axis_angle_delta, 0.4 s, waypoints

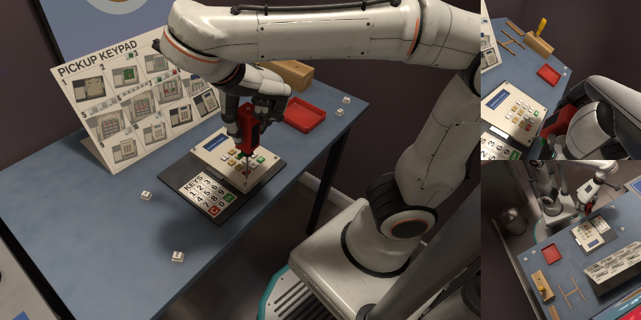R 354 188 1075, -3 0 -100, 18 -98 -1, 36, tips 22 37 176, 33 94 178, 9 95 178, -14 61 79, -31 59 72. Base. Camera -52 531 1542, 54 -43 -73, -61 -79 1

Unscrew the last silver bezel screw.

position: 0.9 -7.0 2.0; rotation: 0.19 -0.43 0.88 0.4; gripper: 2.1; thumb: 0.3 3.8 -1.2; index: -0.2 -1.9 -0.6; middle: -0.1 -1.8 -0.7; ring: 0.0 0.0 0.0; little: 0.1 -0.1 0.1
base: 0.0 0.0 0.0
